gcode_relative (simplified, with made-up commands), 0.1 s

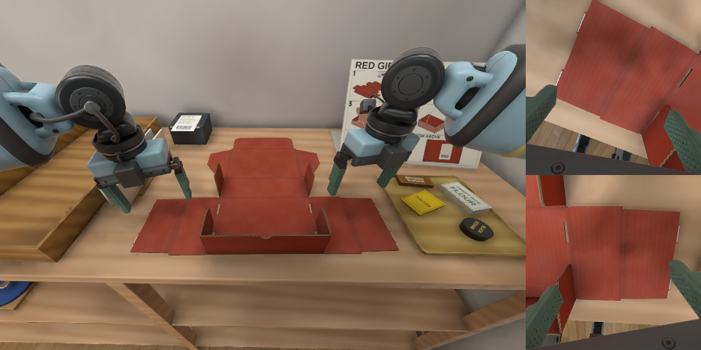R 524 -194 963, 0 5 -100, 25 -97 -5, 110. L 494 220 946, 1 -6 -100, 26 -96 6, 110. Base. Head 1 41. Camera 218 1 1257, 75 1 -66, 1 -100 0

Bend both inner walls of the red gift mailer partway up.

T1 G91 G1 X-3.0 Y-11.3 Z-14.8 A0.1 B0.1 C-4.0 S109.5
T2 G91 G1 X2.8 Y4.1 Z-10.3 A-0.1 B-0.2 C-3.9 S110.0
